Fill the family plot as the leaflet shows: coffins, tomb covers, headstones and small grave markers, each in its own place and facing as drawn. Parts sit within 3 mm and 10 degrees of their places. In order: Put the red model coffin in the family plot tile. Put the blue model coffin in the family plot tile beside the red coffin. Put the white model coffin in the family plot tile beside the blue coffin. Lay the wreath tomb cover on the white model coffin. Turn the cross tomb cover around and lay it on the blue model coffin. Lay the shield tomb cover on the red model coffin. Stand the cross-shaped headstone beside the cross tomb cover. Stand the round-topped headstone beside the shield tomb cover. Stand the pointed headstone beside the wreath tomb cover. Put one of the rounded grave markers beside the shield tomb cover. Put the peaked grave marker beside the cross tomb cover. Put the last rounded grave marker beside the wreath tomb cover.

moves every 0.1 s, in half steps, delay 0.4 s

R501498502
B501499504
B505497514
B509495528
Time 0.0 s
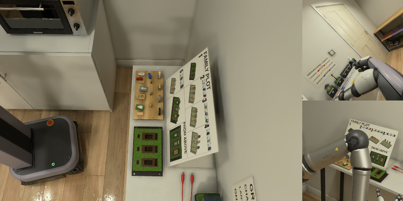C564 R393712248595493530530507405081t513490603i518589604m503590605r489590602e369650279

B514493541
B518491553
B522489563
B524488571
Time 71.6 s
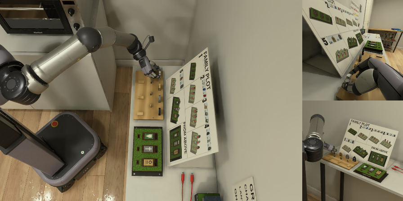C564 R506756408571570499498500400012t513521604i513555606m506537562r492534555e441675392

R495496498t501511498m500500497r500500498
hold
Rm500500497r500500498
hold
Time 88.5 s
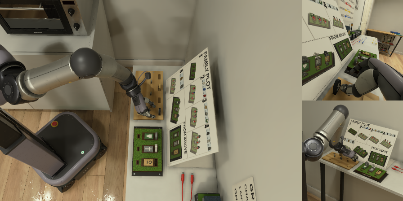C564 R500752358564576498498499400022t513515604i512564606m505537562r491533555e448656355

R497498499500500500500
hold
hold
R499498498
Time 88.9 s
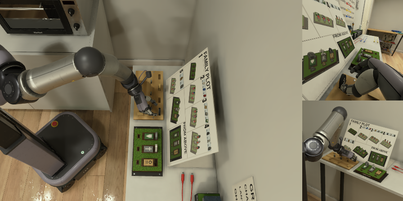C564 R501754360567575499499500400022t513515604i512564606m505537562r491533555e449659357

R499498498
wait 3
R505506502501500497500
R514516502501498497500
R519522502
R518522500
R513516500
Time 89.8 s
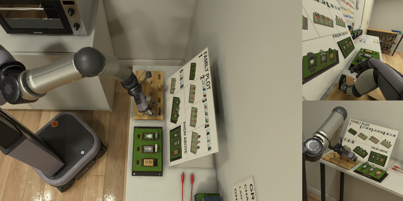C564 R501754360567575499499500400022t513515604i512564606m505537562r491533555e449658357

R509510500t500504500i500495500
R505504502501500502500t500505500i500494500
Rt500505500i500494500
R498500501502500504500t500504500i500494500
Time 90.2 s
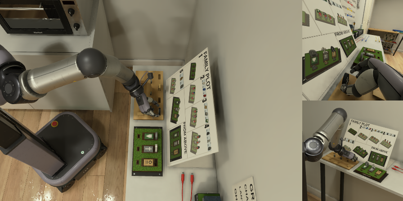C564 R504757360567574500499500400022t513515604i512564606m505537562r491533555e450661358

Rt500504500i500494500
Rt500501500i500498500
R498498501t500505499i501494498m500500499
Rt500509498i501490497m500500497r500500498
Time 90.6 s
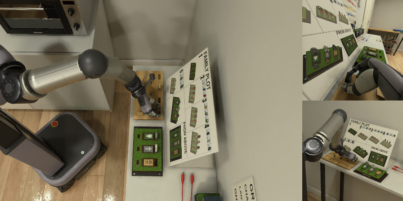C564 R505758360567574500499500400015t513520604i513558606m505537562r491533555e451663358

Rt501511497i502488496
Ri502489497m500500497r500500497
Rt501512497i502488497m500500497
R498498501r500500498
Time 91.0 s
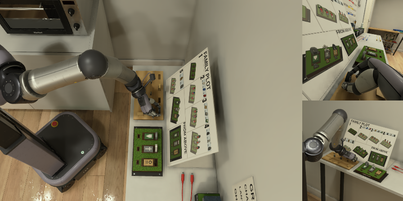C564 R505758360566575500499501400013t513521605i513556606m505537562r491533555e451663358

Rm500500497r500500498
hold
Rm500500498r500501498
Rm500500498r500501498
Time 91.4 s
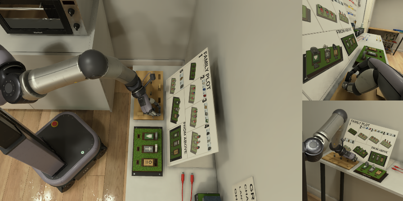C564 R505759360566575500499501400012t513521604i513555605m505537558r491534552e451663358

R498498501
hold
Rm500501499r500501499
R498488501
R498472501
R498446492
R497420477501500497500
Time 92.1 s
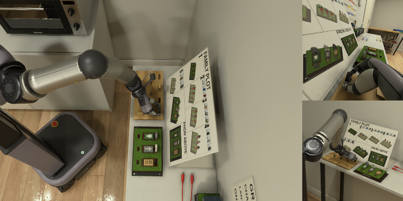C564 R505759360566575500499501400012t513521604i513555605m505537554r491535548e451663358

R495412446503502496500
R492418410504504496500
R490438379507504496500
R488460361507504501500
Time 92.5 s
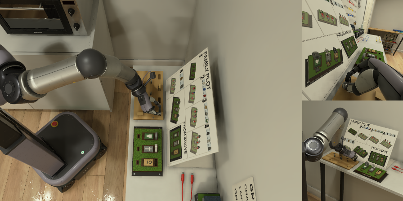C564 R505754360566575500499501400012t513521604i513555605m505538553r491535548e450660357

R488478352508504507500e458456431
R488490347506504512500e463458472
R489498346507504519500e473464509
R491504345508504525500e490480534
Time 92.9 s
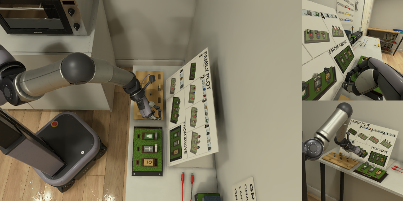C564 R505742347568574501498504400012t513521604i513555605m505538553r491535548e444650346

R494516355508504529500e507502532
R495534375508502529500e523526511
R499548409506500526500
R500554442505500518500
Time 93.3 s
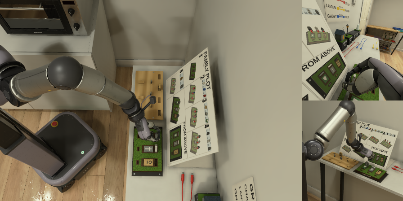C564 R503741323562578504496508400012t513521604i513555605m505538553r491535548e439644338

R499546471
R496530488501500506500
hold
R498504501
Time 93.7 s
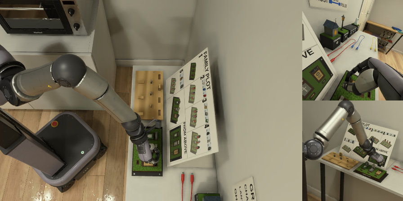C564 R502747305550587507494511401012t513521604i513555605m505538553r491535548e440645341

hold
hold
hold
hold
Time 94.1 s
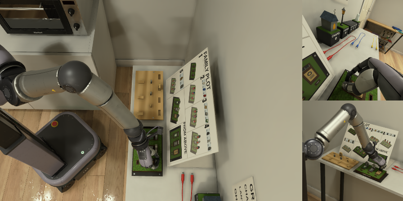C564 R502752302546588507493512401012t513521604i513555605m505538553r491535548e443650339

R498504501
R500510500501498502500
R502512499
R504508498
R501504497497500495500
R496504497495500489500e506508512
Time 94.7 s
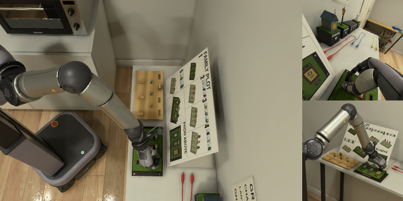C564 R502752302546588507493512401012t513521604i513555605m505538553r491535548e443650339

R489504501490500480500
R486508503486498473500
R485510505483498466500
R487512509482496464500
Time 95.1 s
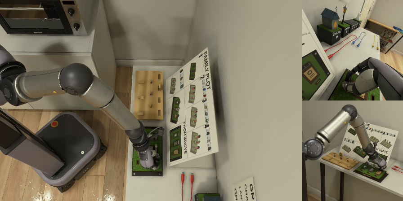C564 R503754302546589508494512401012t513521604i513555605m505538553r491535548e444651338

R491508509488498472500
hold
hold
R499500503498500496500
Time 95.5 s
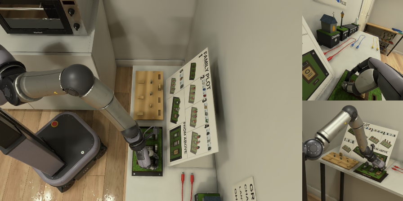C564 R501755302555583502495506400012t514521604i513554605m505538553r491535548e445653337

hold
hold
R498498501
Rt501509498i501492498r500501499
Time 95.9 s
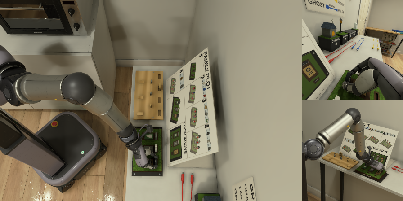C564 R501756303565576499497501400012t513521604i513555605m505538553r491535548e445655333

R498498501501500497500t500503499i500497499r500500499
Rt500499500i500501500r500499500
R498498501500500496500t500498500i500502500r500499501
Rt500497500i500503500r500500501
